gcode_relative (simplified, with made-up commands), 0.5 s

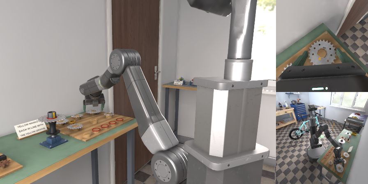R 770 155 33, 58 0 -82, 0 -100 0, 99. Base. Camera -481 353 381, 91 -37 -19, -37 -93 0

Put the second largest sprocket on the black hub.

G91 G1 X-41.6 Y28.2 Z44.5 A0.7 B-1.2 C6.0 S89.6
